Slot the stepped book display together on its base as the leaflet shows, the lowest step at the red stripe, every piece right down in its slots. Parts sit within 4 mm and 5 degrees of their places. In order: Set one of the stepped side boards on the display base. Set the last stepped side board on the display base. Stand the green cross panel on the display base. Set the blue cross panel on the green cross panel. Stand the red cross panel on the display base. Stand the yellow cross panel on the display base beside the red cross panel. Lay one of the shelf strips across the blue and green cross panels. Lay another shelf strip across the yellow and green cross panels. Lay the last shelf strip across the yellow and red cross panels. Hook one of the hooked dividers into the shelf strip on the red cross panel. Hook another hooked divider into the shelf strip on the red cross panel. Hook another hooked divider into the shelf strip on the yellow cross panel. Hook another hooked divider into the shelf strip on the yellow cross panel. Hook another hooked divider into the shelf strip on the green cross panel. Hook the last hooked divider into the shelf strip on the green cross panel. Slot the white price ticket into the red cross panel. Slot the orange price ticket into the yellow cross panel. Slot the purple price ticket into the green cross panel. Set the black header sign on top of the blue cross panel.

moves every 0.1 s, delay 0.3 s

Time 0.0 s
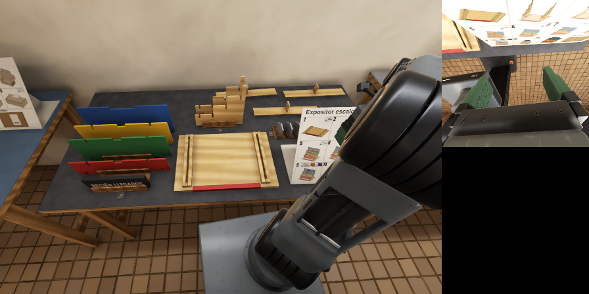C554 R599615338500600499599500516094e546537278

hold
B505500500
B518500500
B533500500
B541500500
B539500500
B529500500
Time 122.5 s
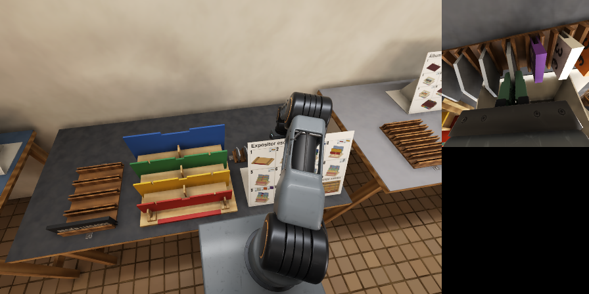C555 R573701389503598480599500516006e556591341

R498461507500500500500
R498458510
R498457511
R497453506
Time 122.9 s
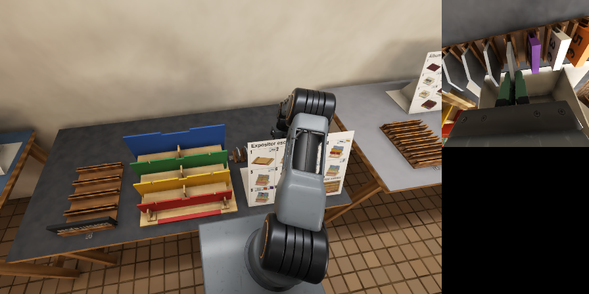C555 R573691390504598481599500516006e555583338

R496449499
R493449493
R490450490
R485452486
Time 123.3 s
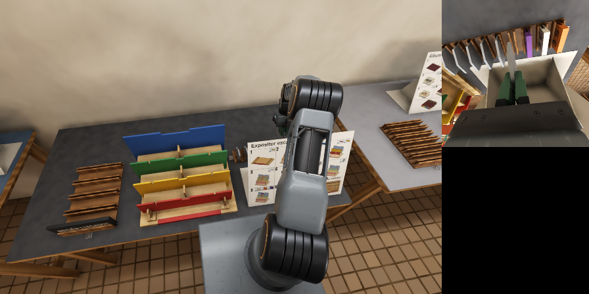C555 R572670393504598481599499516006e553573333

R480455482
R475461478
R471467474
R467475469
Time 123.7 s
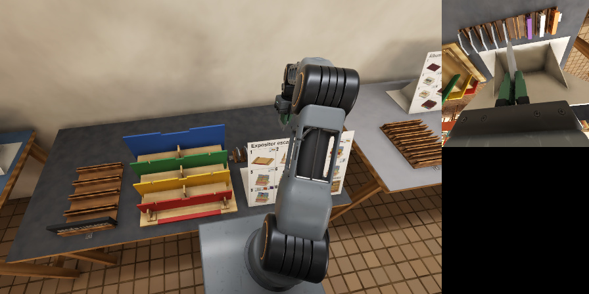C555 R566649388504598481599499516006e548559322

R464482467
R462489466
R461494465
R461497464
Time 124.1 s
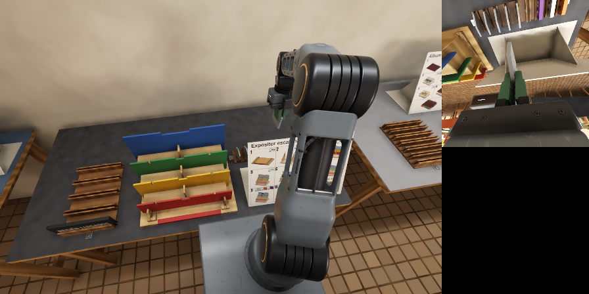C554 R553635376504598481599499516006e541547308

R460500464
R460501464
R460502464
R461503464
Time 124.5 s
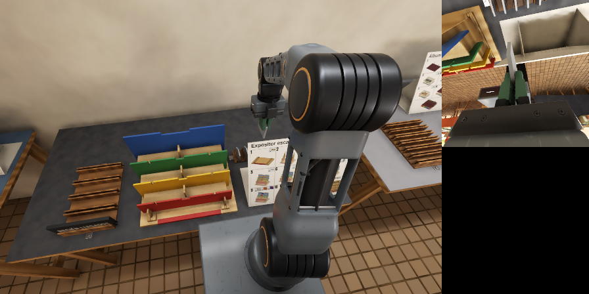C554 R538632363504598481599499516006e537542298

R461505464
R461509465
R462514466
R464521468
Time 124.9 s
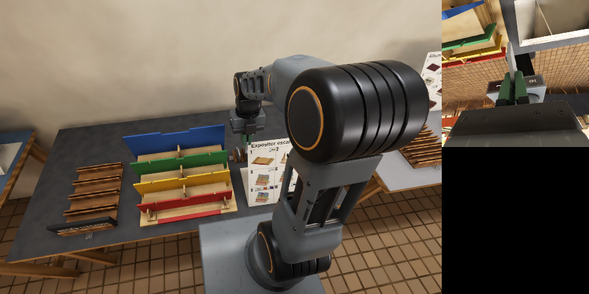C554 R518633345504598481599499516006e533538284

R468528471500500501500
R476536479
R484543487
R491547493
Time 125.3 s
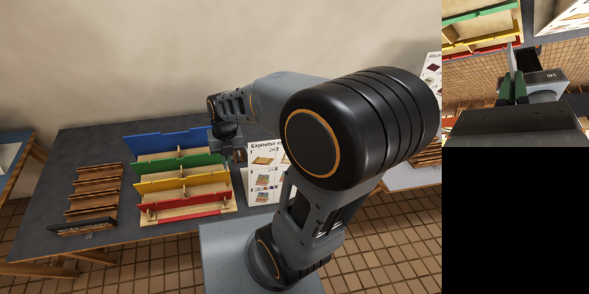C554 R502640330505598481599499516006e530538282

R497546497
R500537500
R500526501
R500514500
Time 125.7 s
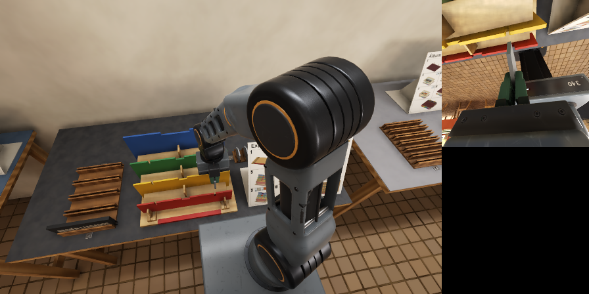C555 R496659325504598481599499516006e521542294

R500505500
hold
hold
hold
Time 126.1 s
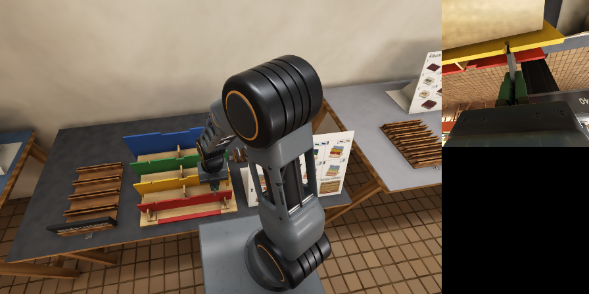C555 R496669325504598481599499516006e517546300

R500502501
R500505501
R500507501
R500508501
R500509500
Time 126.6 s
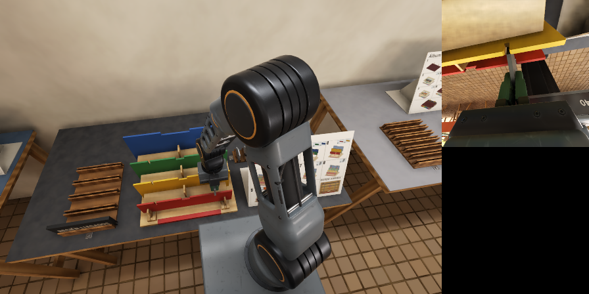C554 R496670325504598481599499516006e517546301

R501511500
R500512500
R500513500
R500512500
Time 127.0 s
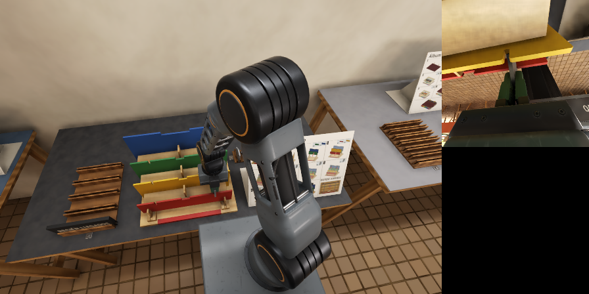C554 R496673325504598481599499516006e515548303

R500509500
R500505500
hold
hold
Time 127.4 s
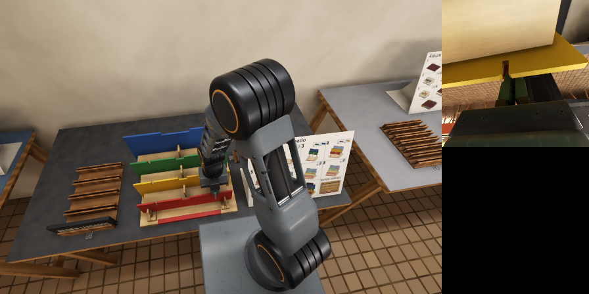C555 R496679325504598481599499516006e512551307

R500502500500500500516
hold
hold
hold
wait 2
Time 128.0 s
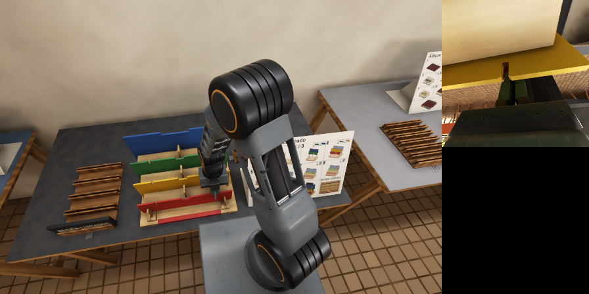C554 R496679326504598481599499516006e512551308

hold
hold
R500495500
R500486500
R501476500
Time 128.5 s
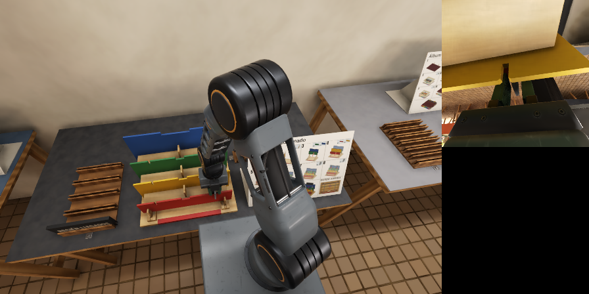C554 R496679325504598481599499516022e512552308

R503468501
R509466506
R519468514501500500500
R528471521502500500500
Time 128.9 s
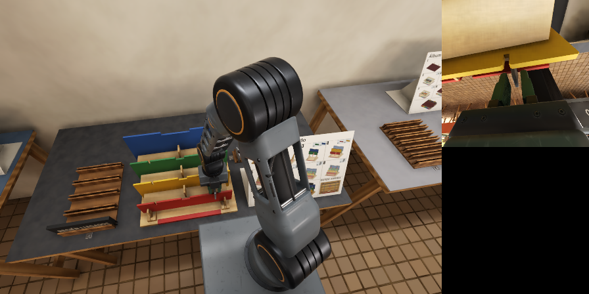C555 R497672326504598481599500516022e517546300

R534473525503500500500
R537475527503500500500
R538476528503500500500
R537476528503500500500
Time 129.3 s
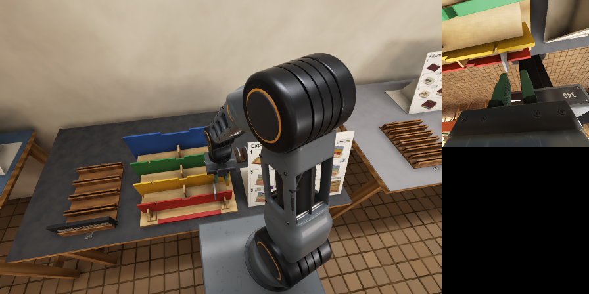C554 R506658332503599483599500516022e527541293

R535477526503500500500
R529481522
R522486516502500500500
R514492511
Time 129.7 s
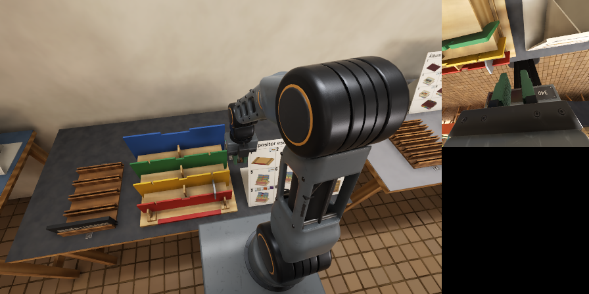C554 R522647344502599488599500516022e534539289

R507496505
R502499502
hold
hold
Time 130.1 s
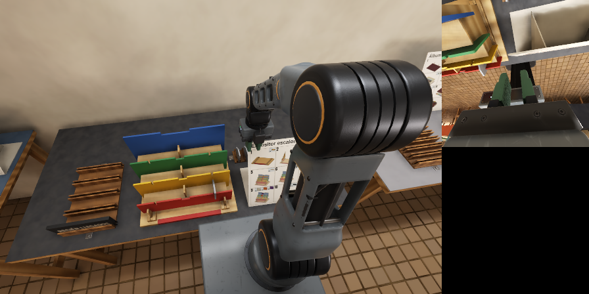C554 R530641350501599490599500516022e536539289

B501500500
B509500500
B523500500
B532500500
B530500499
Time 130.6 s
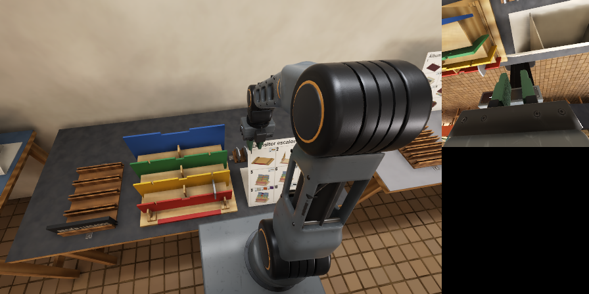C554 R531641351502599490599500516022e536539290

B517500499
hold
hold
hold
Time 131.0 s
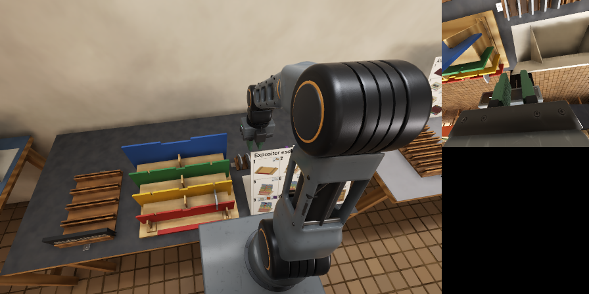C555 R531642350502599490599500516022e536539289

hold
hold
R506503505
R512507513501500500500
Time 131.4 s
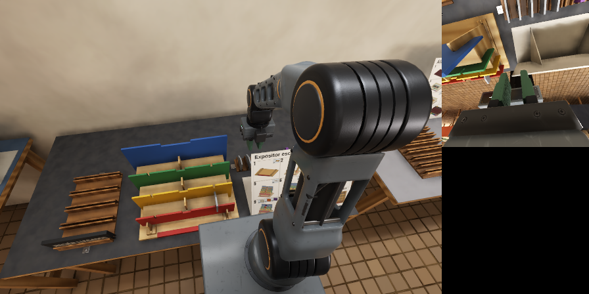C555 R531641350502599490599500516022e536539289

R520512522502500500500
R526514528503500500500
R530517531503500501500
R532518533
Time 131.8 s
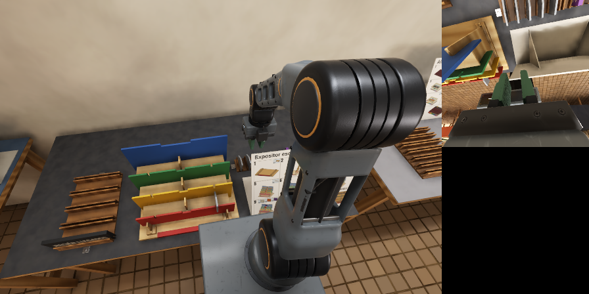C555 R534644354502600491599500516022e537541295

R533519534503500500500
R532521534504500500500
R530525531503500500500
R527530529503500500500
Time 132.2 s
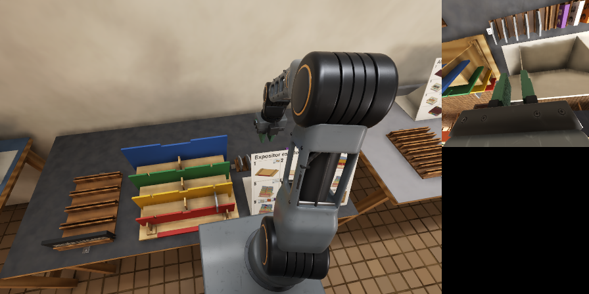C555 R548651368500600494599501516022e542547308

R522535524
R516538516
R509539505
R504538494
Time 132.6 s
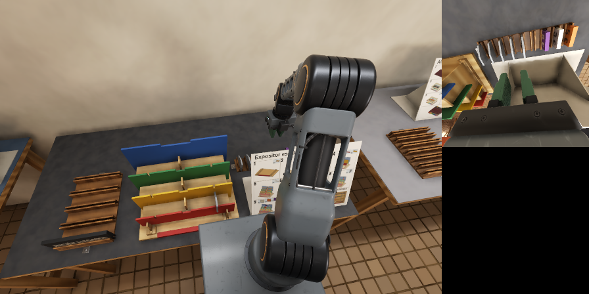C555 R560663381500600498599501516022e549558322

R503537484
R503535480501500500500
R502529485
R501521491
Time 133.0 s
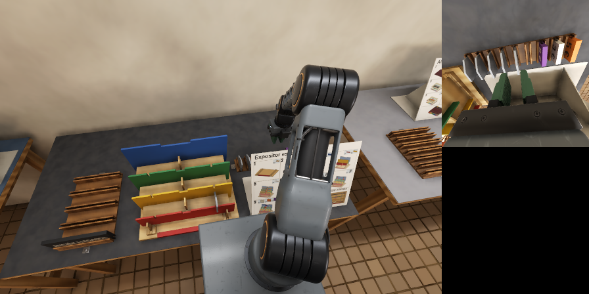C555 R564680382500600499599500516022e552567329

R501512496
R500505499
R500501500
hold
